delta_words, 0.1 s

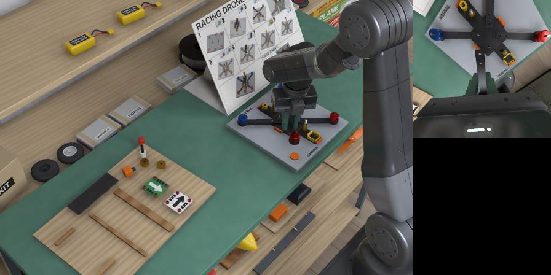R 237 1043 1041, 0 100 0, 99 0 14, 17. Base. Camera 2004, 1 73 69, 100 -1 0

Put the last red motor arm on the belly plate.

R right 18 down 22 away 11 cw 5 close 17 B500500500
